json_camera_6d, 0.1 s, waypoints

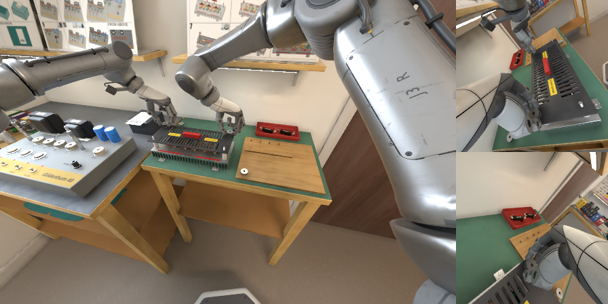R 4 -80 586, 0 75 66, 98 -13 15, 18, tips 16 35 134, 26 68 135, 7 71 134, -11 47 60. L -262 -122 631, 1 75 66, -100 7 -7, 18, tips 16 -33 134, 26 -67 136, 6 -67 135, -11 -46 60. Base. Head -5 41. Camera 420, 0 -76 -66
{"right": {"position": [0.004, -0.080, 0.586], "rotation": [-0.204, -0.648, 0.734, 0.979, -0.134, 0.154], "gripper": 0.018, "thumb": [0.016, 0.035, 0.134], "index": [0.026, 0.068, 0.135], "middle": [0.007, 0.071, 0.134], "ring": [-0.011, 0.047, 0.060]}, "left": {"position": [-0.262, -0.122, 0.631], "rotation": [0.096, 0.657, -0.748, -0.995, 0.069, -0.067], "gripper": 0.018, "thumb": [0.016, -0.033, 0.134], "index": [0.026, -0.067, 0.136], "middle": [0.006, -0.067, 0.135], "ring": [-0.011, -0.046, 0.060]}, "base": [0.000, 0.000, 0.000], "head": [-0.082, 0.708]}

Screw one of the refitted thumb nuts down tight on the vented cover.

{"right": {"position": [0.006, -0.079, 0.583], "rotation": [-0.247, -0.634, 0.733, 0.969, -0.161, 0.187], "gripper": 0.019, "thumb": [0.016, 0.034, 0.134], "index": [0.026, 0.069, 0.135], "middle": [0.007, 0.072, 0.134], "ring": [-0.012, 0.046, 0.061]}, "left": {"position": [-0.262, -0.123, 0.630], "rotation": [0.139, 0.647, -0.750, -0.990, 0.091, -0.106], "gripper": 0.019, "thumb": [0.016, -0.032, 0.134], "index": [0.026, -0.068, 0.136], "middle": [0.007, -0.067, 0.135], "ring": [-0.011, -0.045, 0.061]}, "base": [0.000, 0.000, 0.001], "head": [-0.073, 0.708]}
